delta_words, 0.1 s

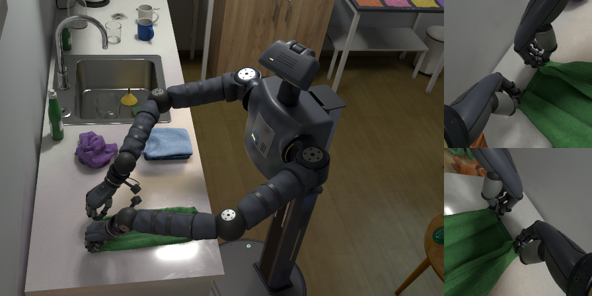R -262 1416 1177, 0 100 -1, -78 -1 -62, 0, tips 15 49 119, 20 60 126, 4 51 121, -12 53 122, -28 55 109. L -243 1416 1064, -1 100 1, 95 1 -31, 0, tips 14 -53 118, 20 -56 125, 4 -54 123, -13 -53 122, -28 -55 110. Base. Camera 1434, 7 66 74, 99 -11 0

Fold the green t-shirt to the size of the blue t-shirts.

R right 1 down 7 tipaway 1t505528482i500472488m500497498r500499500l500500500 L right 1 down 6 near 2 tipright 1t506476484i499523489m500507497r500501500l500501500 B500500500
